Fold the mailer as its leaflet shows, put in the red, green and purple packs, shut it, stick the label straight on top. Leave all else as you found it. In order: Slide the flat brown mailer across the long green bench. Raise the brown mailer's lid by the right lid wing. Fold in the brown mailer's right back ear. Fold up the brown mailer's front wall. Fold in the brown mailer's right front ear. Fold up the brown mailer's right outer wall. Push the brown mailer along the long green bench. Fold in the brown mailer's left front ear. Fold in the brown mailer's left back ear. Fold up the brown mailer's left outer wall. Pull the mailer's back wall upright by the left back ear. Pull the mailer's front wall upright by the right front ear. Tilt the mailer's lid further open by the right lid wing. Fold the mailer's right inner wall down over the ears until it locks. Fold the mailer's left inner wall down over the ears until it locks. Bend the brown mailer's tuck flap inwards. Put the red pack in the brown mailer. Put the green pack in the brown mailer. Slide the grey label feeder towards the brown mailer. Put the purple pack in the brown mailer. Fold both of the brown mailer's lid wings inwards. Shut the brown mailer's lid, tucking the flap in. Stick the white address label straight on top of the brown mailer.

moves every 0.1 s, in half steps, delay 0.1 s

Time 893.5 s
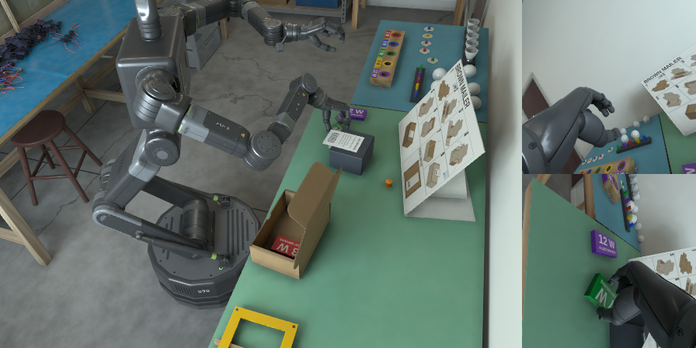C545 R551755546519591462589500545029t515515624i515574625m506544571r490541563l479539557e484716483 L552696589578562488439579509031t515476625i523431625m506431625r490460566l479461559e464686668

Rm500500497l500500498
Rm500500497r500500497l500500498
R497496500
R495490504m500500497r500501497l500501498
R492480509
R489466518
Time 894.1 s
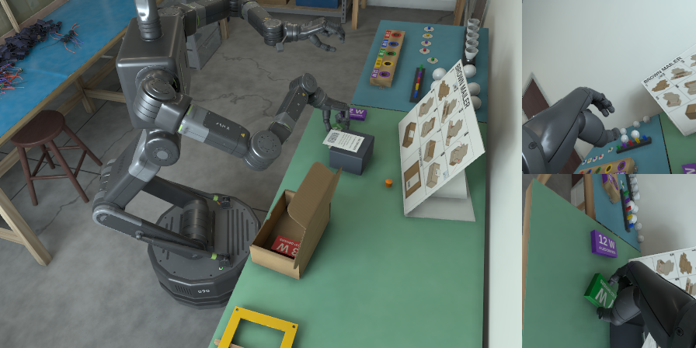C545 R551755546519591462589500545029t515515624i516574625m506544566r490541558l479540553e484716483 L552696589578562488439579509031t515476625i523431625m506431625r490460566l479461559e464686668

R485452523m500501498r499501499l500501499
R482436525
R481428527
R482428525r500501499
R487440522
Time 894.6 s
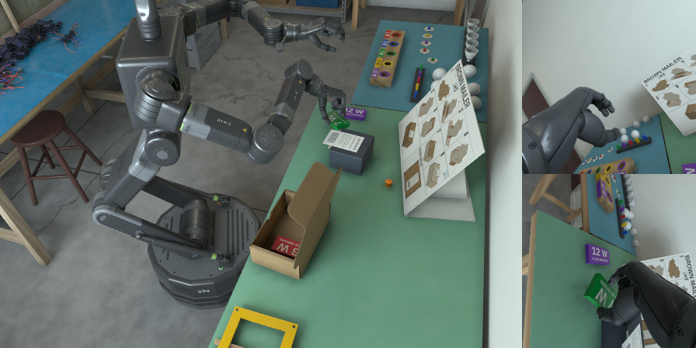C545 R548744552519591463589500545030t515515624i516574625m506545563r490542557l478542551e486713487 L552696589578562488439579509031t515476625i523431625m506431625r490460566l479461559e464686668

R492462512
hold
hold
hold
R474486485500498500500
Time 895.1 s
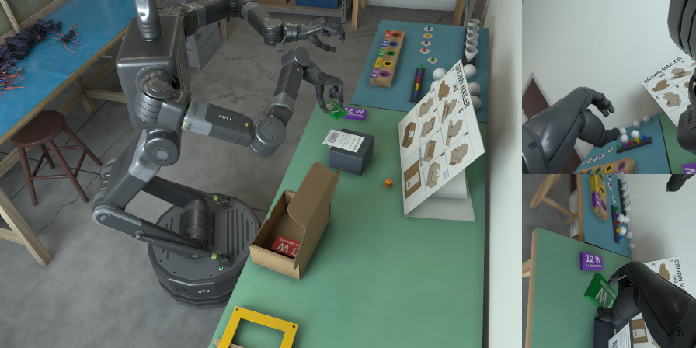C545 R546736555519591462589500545030t515515624i516574625m506545563r490543556l478542551e488710490 L552696589578562488439579509031t515476625i523431625m506431625r490460566l479461559e464686668

R450472472500494500500e496498459
R421458457500488500500e492498438
R411454447500484500500e487498429
R408456434500484500500e481500422
R416464422500484500500
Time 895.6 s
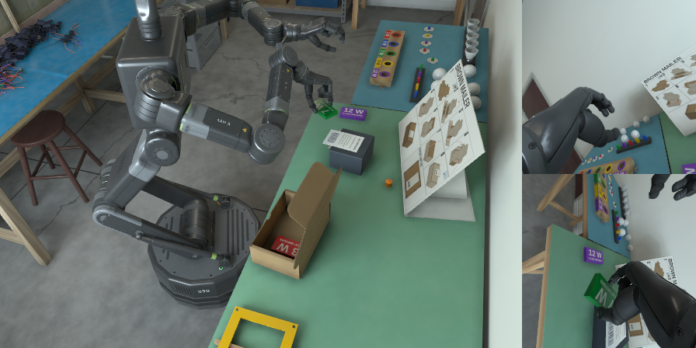C545 R534730548522591464586500551030t515515624i516574625m506545563r490543556l478542551e487709480 L552696589578562488439579509031t515476625i523431625m506431625r490460566l479461559e464686668

R427474407498484501500
R438482395498484501500
R444488388500484503500
R446490383501484502500
R447490382500484500500
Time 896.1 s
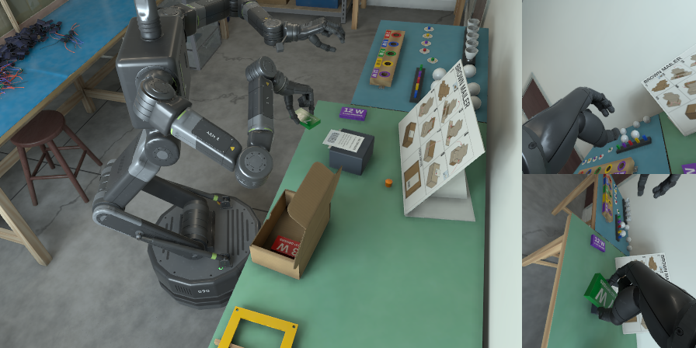C545 R518724527527591467578499562030t515515624i516574625m506545563r490543556l478542551e477709456 L552696589578562488439579509031t515476625i523431625m506431625r490460566l479461559e464686668

R447490385498484501500
R450492385498484501500e370436371
R451492384498482501500t502516498
R459494383500484500500
R466494382500484500500
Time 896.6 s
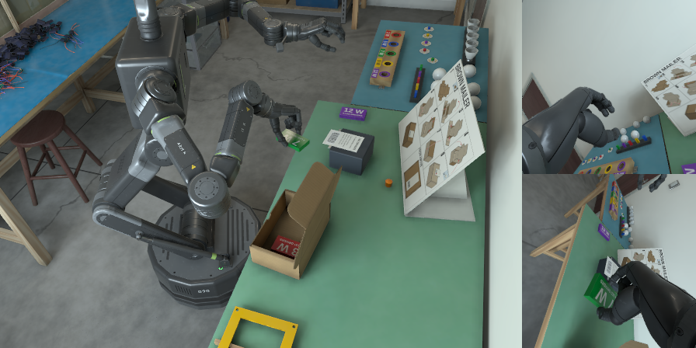C545 R506722500531591471569500572030t515515624i516574625m506545563r490543556l478542551e449698425 L552696589578562488439579509031t515476625i523431625m506431625r490460566l479461559e464686668

R476496379501484502500
R484496380500482500500
R490502377500484500500e380364504
R493508380500484500500e411398515
R496522383502486499500e438438516
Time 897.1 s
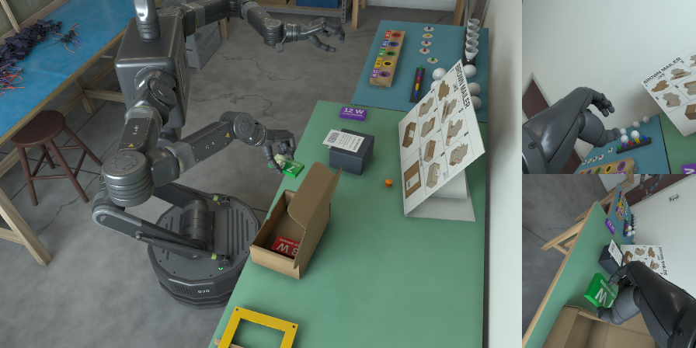C545 R501722472534591475558500581029t516515625i516574625m506545563r490543556l478542551e413664415 L552696589578562488439579509031t515476625i523431625m506431625r490460566l479461559e464686668

R498534389502484499500
R498542405499486498500
R499536425499488498500
R501522457
R500508484498496501500
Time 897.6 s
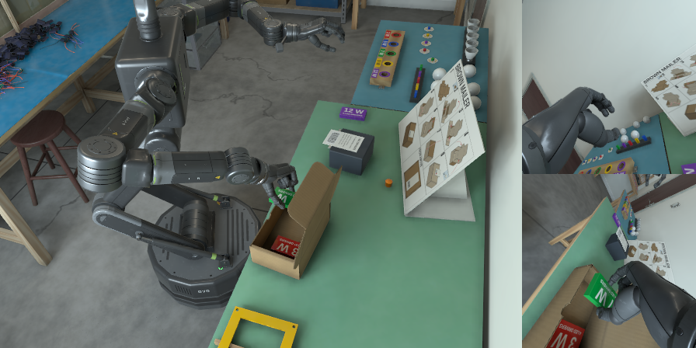C545 R500730447537591480549499587029t516515625i516574625m506545563r490543556l478542551e403658417 L552696589578562488439579509031t515476625i523431625m506431625r490460566l479461559e464686668

R498500501498498501500
hold
hold
hold
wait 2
R501496504
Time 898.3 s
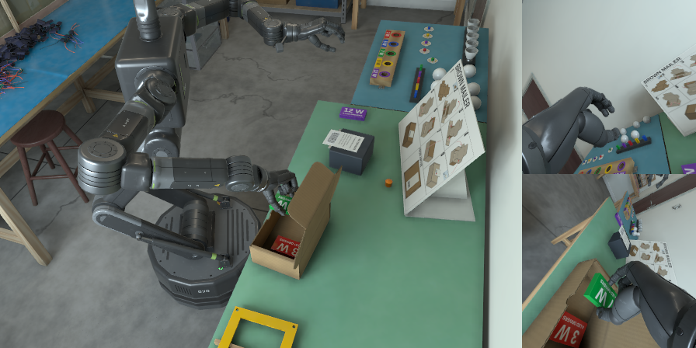C545 R500731445537591480548500588029t516515625i516574625m506545563r490543556l478542551e403659416 L552696589578562489439579509031t515476625i523431625m506431625r490460566l479461559e464686668

R502496506
hold
hold
hold
R506520498
R516544494500498500500
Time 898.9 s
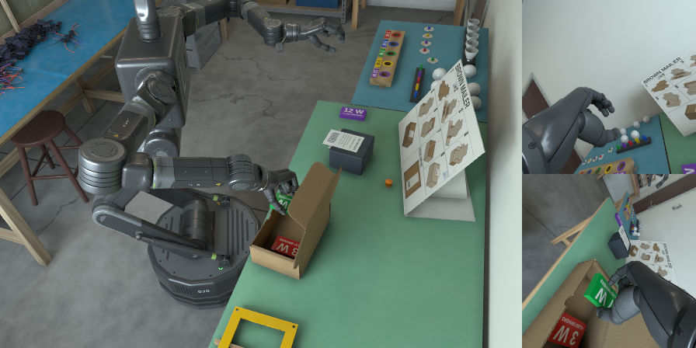C545 R500731445537591480548500588029t516515625i516574625m506545563r490543556l478542551e403659416 L552696589578562488439579509031t515476625i523431625m506431625r490460566l479461559e464686668

R521566490
R521572490
R516566491
R512554495
R509544498
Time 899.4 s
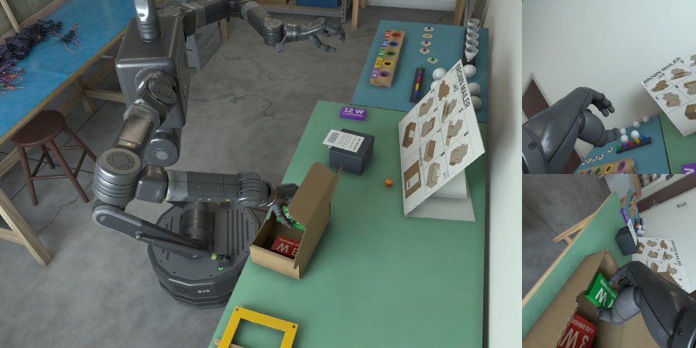C545 R505745443537591481547500588029t516515625i516574625m506545563r490543556l478542551e410666415 L552696589578562488439579509031t515476625i523431625m506431625r490460566l479461559e464686668

R506538500
R504530499
R503522497
R502512499
hold
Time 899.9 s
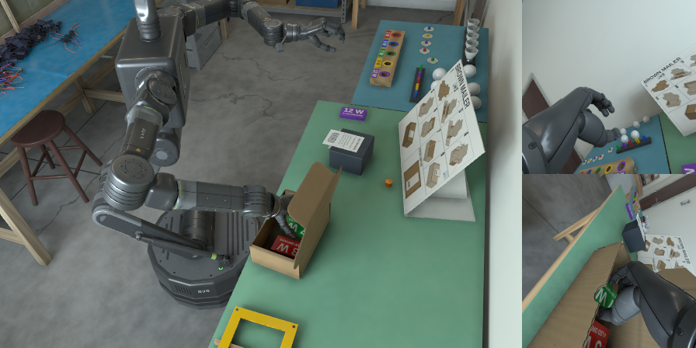C545 R506754442537591480547500588029t516515625i516574625m506545563r490543556l478542551e414670414 L552696589578562489439579509031t515476625i523431625m506431625r490460566l479461559e464686668

hold
hold
Lt500503500i500494501m500504498
Lt500514501i498483502m499516487
Lt500527501i496473501m499523470
Lt500531498i495471497m500520459
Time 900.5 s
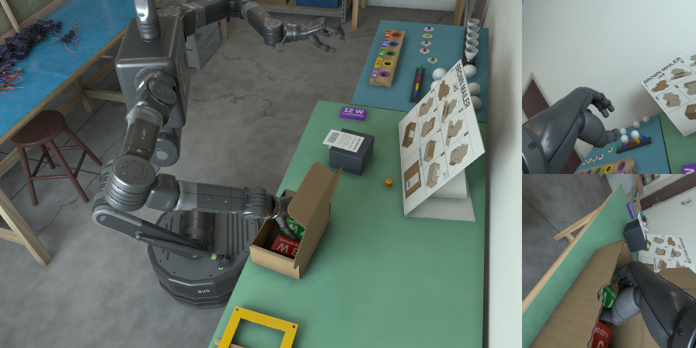C545 R506755442537591480547500588029t515515624i516574625m506545563r490543556l478542551e415670414 L552696589578562488439579509035t515480625i523424627m506437621r490460566l479461559e464686668

Lt500523497i494480496m501508468
Li495490497m501501482
Lm500501491
Lm500501495
Rt501512498i501489498 L500500500t500498501i500503501
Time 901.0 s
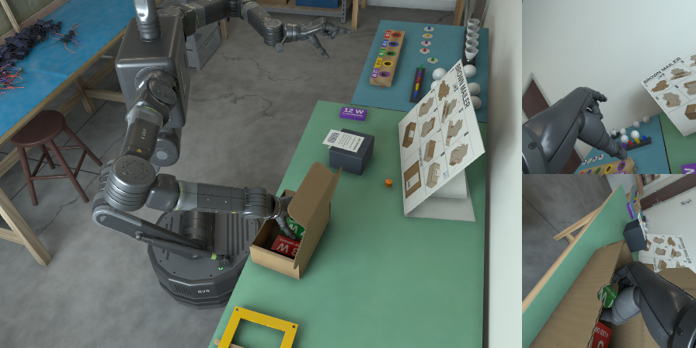C545 R506755442537591480547500588029t515515624i516574625m506545563r490543556l478542551e415670414 L552696589578562488439579509072t515512623i515394624m506456577r490460566l479461559e464686668

Rt500504500i500496500 L506512485501504507500t500492502i500508502
Rt500499500i500501500 L511524464501508517500t500487501i500511501
Rt500499500i500501500 L517538443502514527500t501487501i500512501
Rt500498500i500502500 L523546431503516534500t501491500i500512500
R500490503t500498500i500502500 L526552426504518536500i500505500e550478447
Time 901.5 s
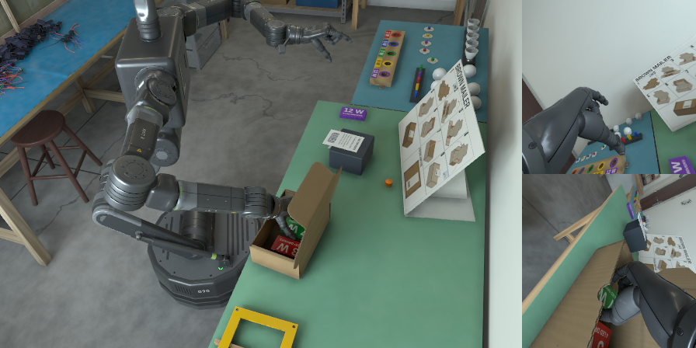C545 R506755442537591480547500588032t515513625i515576625m506545563r490543556l478542551e415670414 L554701583571569486432573512055t515501626i515406625m506456574r490460566l479461559e468686665

R495478504t500495500i500506500m500500502r500499501l500499501 L526552423503518537500t500497498i500504500e550474442
R492458506i500507500m500499506r500497503l500499504 L525554424503518537500t499500500i500506500e549476437
R486440509t500498500i500505500r500498506l500499503 L523554422503518537500t500484500i501521498m500500498r500500498l500500498e547478432
R483420511m500500506r500499504l501499505 L523554422503518534500t500497500i500501500m500501500r500500501l500500501e548478423
R478404511m500500506r500500503l501499504 L525554421501518536500t501485499i501509500m500500499r500500499l500500499
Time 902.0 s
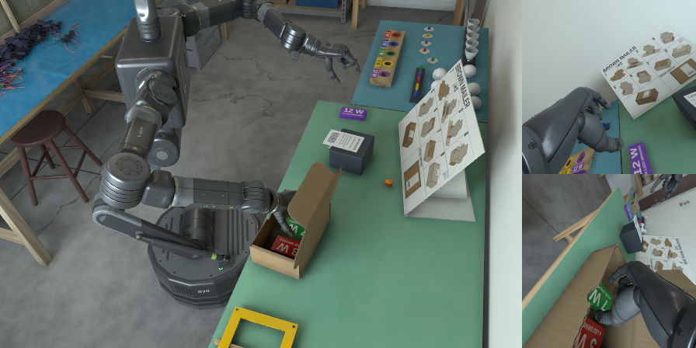C545 R506750443537591480547500588040t515509625i515583625m506544567r490541558l478540553e412667414 L559713566548586480418552524044t515495625i515416625m506456574r490460566l479461559e480681651

R468400506r500500502l501499504 L526556423503518537500t500505499i499489500m500500501r500500501l500500501
R457402499r500500502 L526554423503518537500
R444416490m500500501r500500502 L525554421504518536500i499491500
R439434481r500500502l500500501 L523556425503516534500
R448456481r500500502 L516558432500514528500
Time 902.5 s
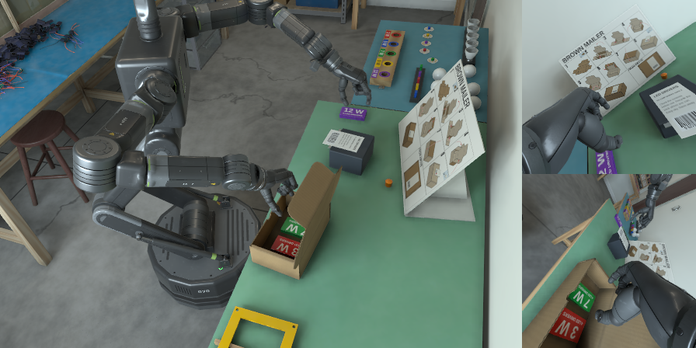C545 R497727443538591480547500588040t515509625i515584625m506544574r490540564l479539559e399656418 L564729545514597478411522539040t515491624i515415625m506456574r490460566l478461559e489677629

R466474487r500500502 L509562443500510521500
R482488494 L501564457500506513500
L493560470
L485548473
L481534471
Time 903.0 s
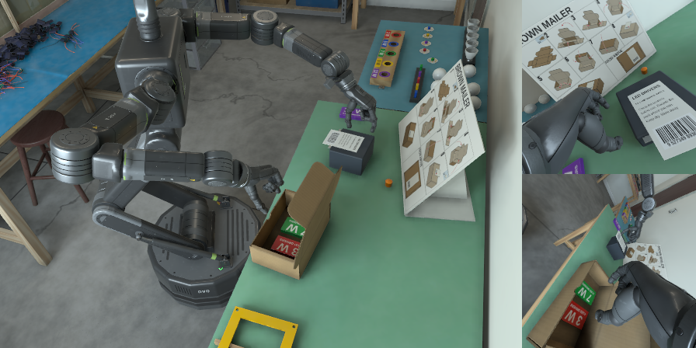C545 R490721440538591480547500588040t515509625i515584625m506544574r490540566l478539559e389653421 L566742532496598478412507546042t515492624i515414625m506456574r490460566l478461559e491686609

L478518468500498500500
L474508469500496500500e501492483
L471502469500494500500
L465500464500494500500t503501501
L461500457500496500500i502501500
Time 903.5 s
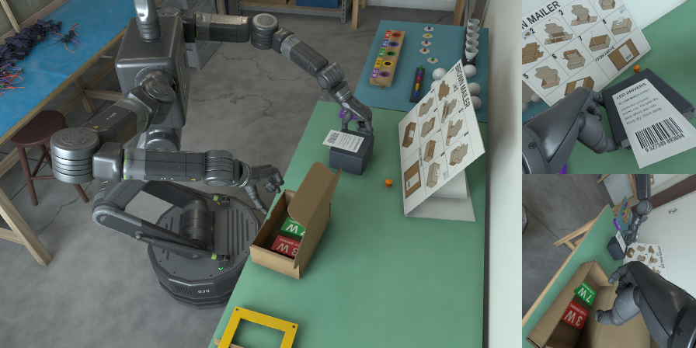C545 R490721440537591480547500588040t515509625i515584625m506544574r490540566l478539559e390653421 L562748526497598479410507544041t511491624i513413625m506456574r490460566l478461559e491687606

L455500449497496500500t509504501
L449500443497498500500t512506501i504505500
L443500436497498500500t514507501i505506501e497518481
L439500431497500500500t516509501i506508501e495530478
L436502428494500500500t518510502i506509502e493536477
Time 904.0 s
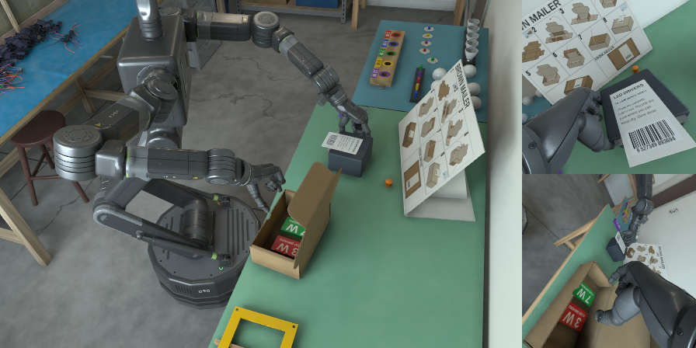C545 R491721441537591480547500588040t515509625i515584625m506544574r490540566l478539559e390653421 L558748523498598480407506537039t504486623i512409624m506456574r490460566l478461559e491686605

L438502427494502500500t523512502i507511502e494532474
L441504430496504498500t525514501i507513502e494528474
L496496495500500500500t528516501i508516502e500502497 B500500500
L497498497t528518500i508518502e498496501
Lt524516499i508517501
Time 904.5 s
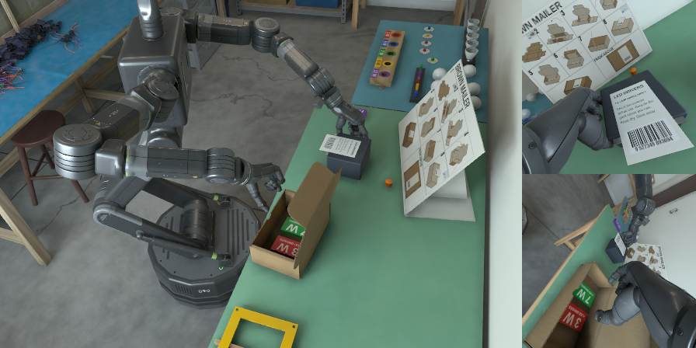C545 R490721441537591480547500588040t515509625i515584625m506544574r490540566l478539559e389653421 L556747520498598480406505533039t505486624i512409625m506456574r490460566l478461559e491690604

Lt515507498
Lt512502499i503502500
Lt510499499i502499500
L494490490t508496500i502496500
L494490492t507494500i502493500
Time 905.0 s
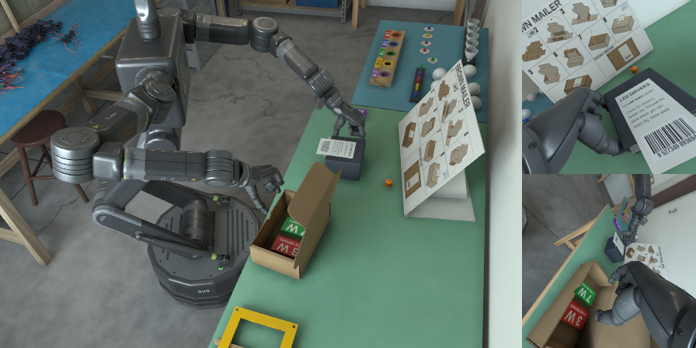C545 R490721440537591480547500588040t515509625i515584625m506544574r490540566l478539559e390653421 L556748521500598481406506533047t520502624i518425626m506456574r490460566l478461559e491690604

L495492497498500501500t506493500i502491500
Lt505492500i500491500
L496492498t504492500i499491500
L497492500t503492500i498491499
L498494501t503492500i498492499
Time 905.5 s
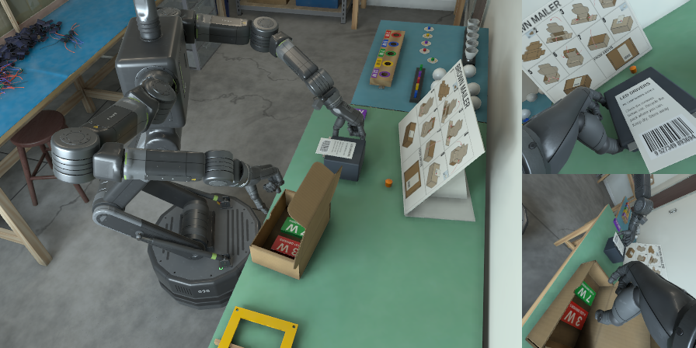C545 R490721440537591480547500588040t515509625i515584625m506544574r490540566l478539559e390653421 L555748521500598481406506534045t519498624i519419626m506456574r490460566l478461559e491690605

Lt503492500i498497499
L499494498t503492500i498502500
L498494494t502492501
L497492490t502492501
L496490485t502492500
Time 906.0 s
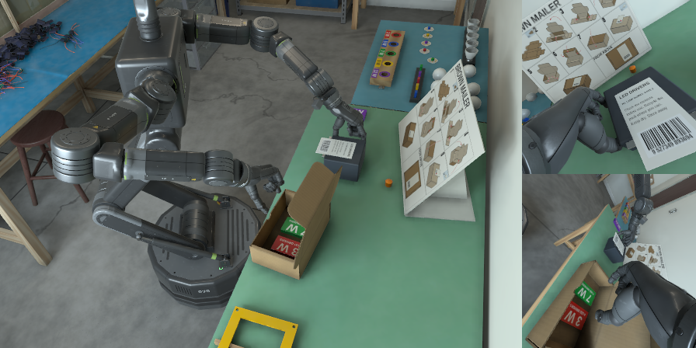C545 R490721440537591480547500588040t515509625i515584625m506544574r490540566l478539559e390653421 L555748521499598480406506534045t517494624i516413625m506456574r490460566l478461559e491690605

L496490485t503492500
L496490485
L494488484t506493500i500501500
L493488482t507493500i500501501
L490488479t509493500
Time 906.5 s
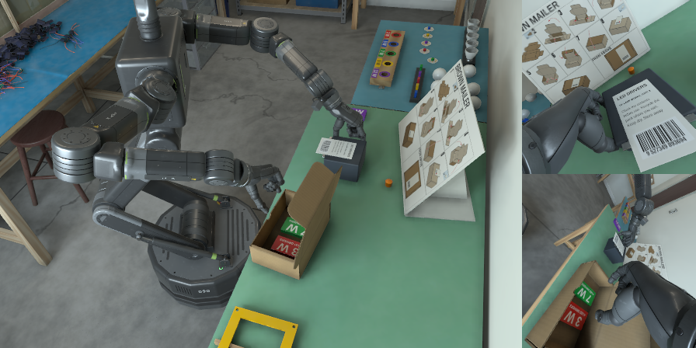C545 R490721441537591480547500588040t515509625i515584625m506544574r490540566l478539559e390653421 L554748519499598481406506533043t512492624i514413625m506456574r490460566l478461559e491690604

L491486477
L489486475t510495500i502500500
L487486472t507492500i503506500m500500499
L485486470t507486500i503513500m500500497r500500498l501500498
L484488469t507483499i503516499r500500497
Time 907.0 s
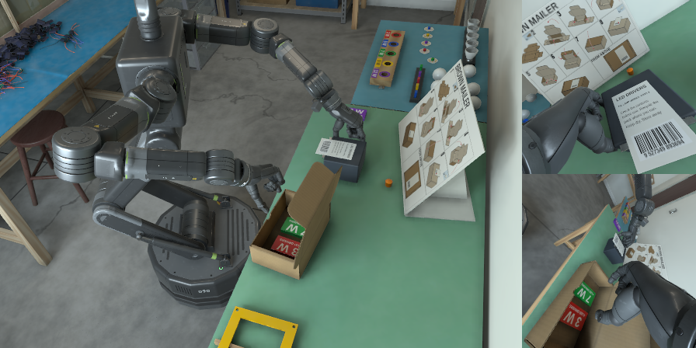C545 R490721441537591480547500589040t515509625i515584625m506544574r490540566l478539559e390653421 L554748518499598481406506533043t509492624i513413625m506456574r490460566l478461559e490690602

L481488469t508488500i503512500m500500497l501500497e497508484
L480490467t508492501i503508500m500500497r500500497e496512483
L480490467t509494501i503506500m500500497r500500497l500500497e496514483
L479492466t509496501i503505500m500500497
L479492466t510497501i503504501m500500497r499499498l500499498
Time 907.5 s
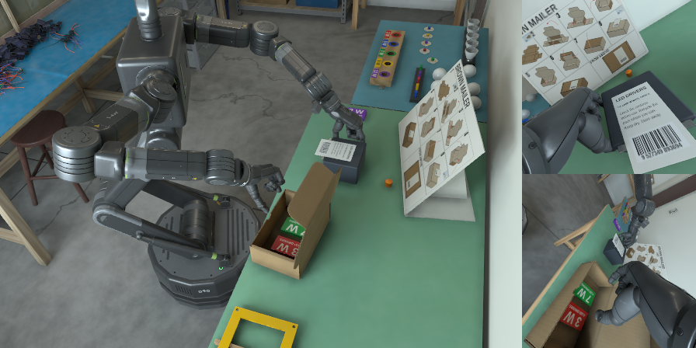C545 R490721441537591480547500588040t515509625i515584625m506544574r490540566l478539559e390653421 L553747515500598481405506532041t505491623i512414625m506456569r491460561l479461556e490691600

L482490473t509498501i503503501m500500499
Lt508498501m500500501r499499501l500499501
Lm500500503r500500502l500500502
Lt508492500i503508500m500500502
Lt508489500i503511500m500500499r500499499l500500499
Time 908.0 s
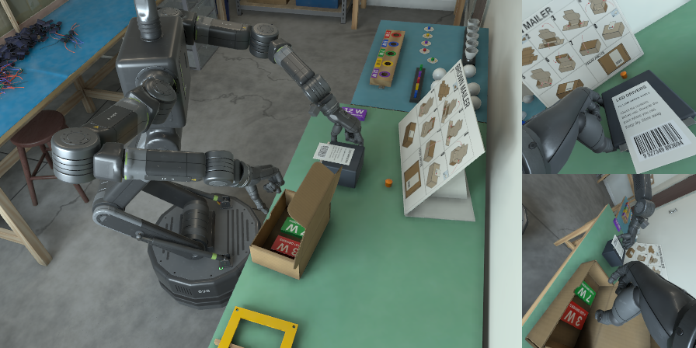C545 R490721440537591480547500588040t515509625i515584625m506544574r490540566l478539559e390653421 L552748512499598481406506533042t508492624i513414625m506456568r490459561l479460555e490692599

L496490495t507492500i502508500m500500499r500499500l501500500
L500492506t507501501i502500501m500500503r500500502l500500502
L505490522500502500500t507507501i502494501m500500506r500499503l500500502
L512488539t506508500i502492500r500499503l500500502
L516486552504510499500t505508500m500500503r500500502l500500502
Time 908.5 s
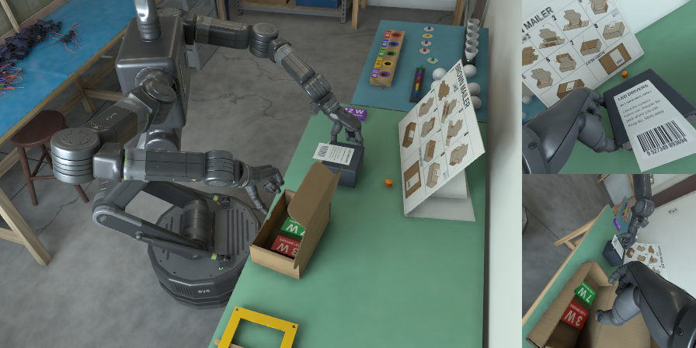C545 R490721440537591481547500588040t515509625i515584625m506544574r490540566l478539559e390653421 L552747514499598481406506534046t513495625i515411626m506457573r490459563l478460557e490692600

L514486556507520496500t501504500
L510484552509530492500t500501500r500501501
L506484547511534491500r500501501l501501501
L502486546512538490500
L501486544514540491500e502482533
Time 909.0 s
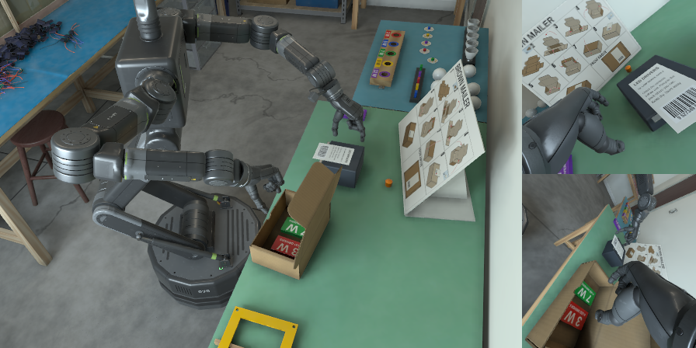C545 R490721440537591480547500588040t515509625i515584625m506544574r490540566l478539559e390653421 L555745525500599486413507549053t515500624i515407625m506457574r490459565l478460559e491690610

L501486544514540491500
L503486544514538491500
L501486544512538490500
L501488544512540490500
L501486544514540491500
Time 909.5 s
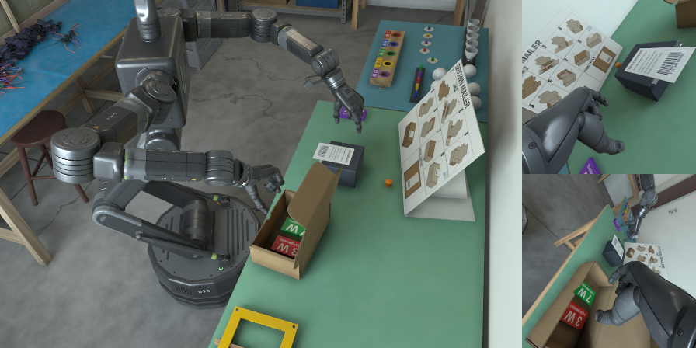C545 R490721440537591481547500588040t515509625i515584625m506544574r490540566l478539559e390653421 L556741537506600497436506576053t515500624i515407625m506457574r490460566l479461560e490688618

L501486544514540491500
L502488546512538490500
L502490546509538489500
L503494547508538488500
L506496547506538485500
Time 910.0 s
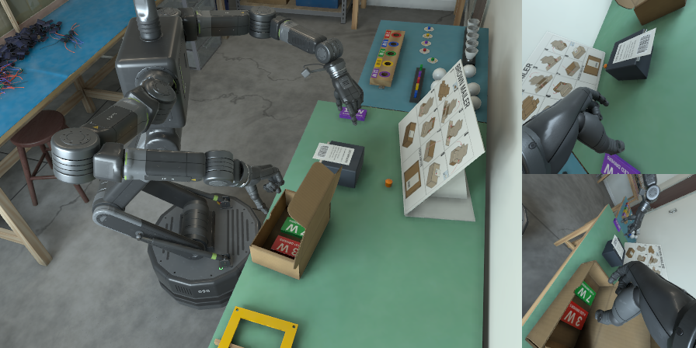C545 R490721440537591481547500588040t515509625i515584625m506544574r490540566l478539559e390653421 L557739547514599504463502593053t515500624i515407625m506457574r490460566l479461560e489688624

L507500549503538482500e492508531
L507500549502538480500
L507502549500538482500
R498496501 L508502546499538480500
L509502548499538480500
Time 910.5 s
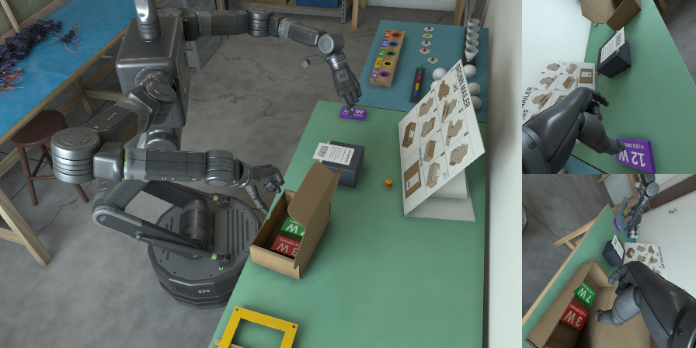C545 R490721440537591481547500588040t515509625i515584625m506544574r490540566l478539559e390653421 L559739558529596499494503600053t515500624i515407625m506457574r490460566l479461560e487690631

L509502548499538480500
L510502549500538482500
L510502546500538482500
L509502542500534482500
L507502536500528484500
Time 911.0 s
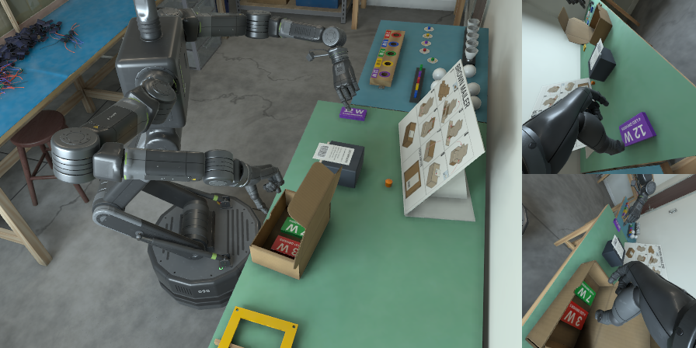C545 R490721440537591481547500588040t515509625i515584625m506544574r490540566l478539559e390653421 L561740567541591488522503597053t515500624i515407625m506457574r490460566l479461560e485695635

L504500526501518492500
hold
L500498503
hold
hold
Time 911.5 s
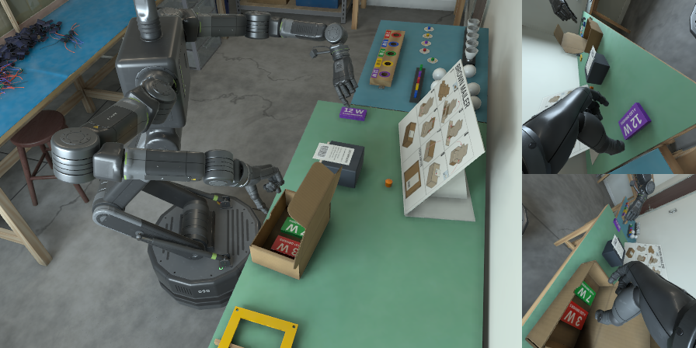C545 R490721440537591481547500588040t515509625i515584625m506544574r490540566l478539559e390653421 L563740572545588483535501594053t515500624i515407625m506457574r490460566l479461560e484696635

hold
hold
L501498504
hold
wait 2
L506524500499500498500
